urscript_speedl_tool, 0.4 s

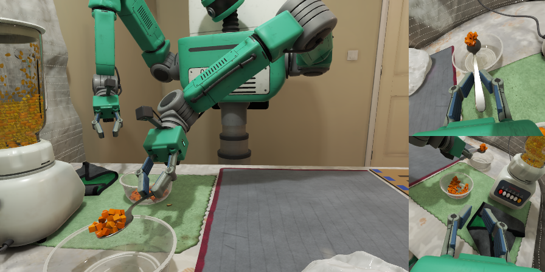R -267 128 677, 27 57 -78, -95 0 -33, 24. L -98 180 404, -16 53 -83, -96 12 26, 13. Base. Camera 266, -1 21 98, 100 3 0

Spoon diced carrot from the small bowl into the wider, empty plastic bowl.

speedl(in_tool([0.000, 0.000, 0.000, 0.00, 0.00, 0.00]), a=5) # right
rq_move(202) # right
speedl(in_tool([0.011, 0.001, 0.010, -0.09, -0.34, -0.16]), a=5) # left
rq_move(240) # left
set_base([0.000, 0.000, 0.000])
